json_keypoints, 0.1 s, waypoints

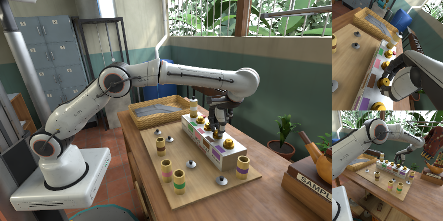R 719 131 134, 0 0 -100, -15 99 0, 25, tips 21 42 177, 34 87 178, 9 89 178, -14 58 93, -30 56 84. Base. Camera 518 -566 568, -3 91 -42, 100 0 -7
{"arm": {"points": [718.1, 131.3, 254.1, 721.9, 109.2, 134.1, 715.3, 153.3, 134.1], "thumb": [21.2, 42.1, 176.8], "index": [33.7, 87.0, 178.1], "middle": [8.8, 88.7, 178.1], "ring": [-13.8, 57.5, 93.2], "little": [-30.4, 55.7, 83.8]}, "base": [0.0, 0.0, 0.000]}

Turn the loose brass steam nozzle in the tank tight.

{"arm": {"points": [719.0, 130.6, 254.2, 720.8, 116.3, 134.2, 717.8, 144.6, 134.2], "thumb": [23.2, 57.3, 172.8], "index": [32.7, 80.5, 176.2], "middle": [8.8, 82.2, 175.1], "ring": [-13.8, 57.5, 89.8], "little": [-29.7, 56.2, 80.2]}, "base": [-0.1, 0.2, 0.000]}
